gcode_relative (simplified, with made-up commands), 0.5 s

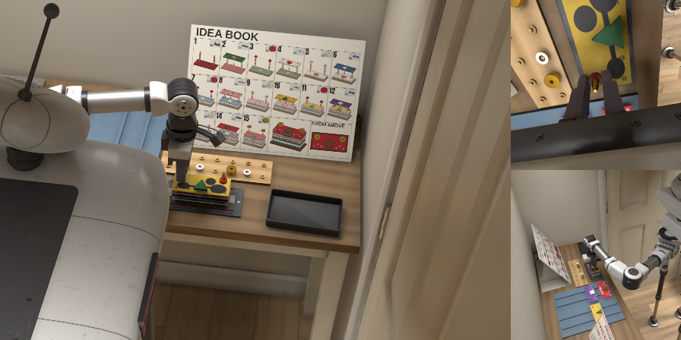R 658 -172 65, 0 -1 -100, -100 0 0, 17. Base. Camera -738 -356 1434, 72 1 -69, 8 -99 7

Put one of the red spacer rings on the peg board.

G91 G1 X0.1 Y0.1 Z24.6 A0.5 B0.1 C0.0 S10.6
